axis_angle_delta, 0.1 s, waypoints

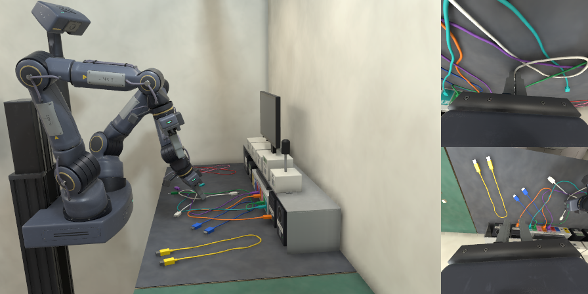R 397 -310 275, 30 6 -95, -20 98 0, 20. L 462 5 20, 46 19 -87, -37 93 0, 2. Base. Camera 447 -1372 521, 7 97 -22, 100 -8 -4

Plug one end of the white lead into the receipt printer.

right position: 0.1 0.0 0.0; rotation: 0.60 -0.70 -0.38 0.6
left position: 0.0 0.0 0.0; rotation: -0.35 0.16 -0.92 0.7; gripper: 1.4
base: 0.0 0.0 0.0
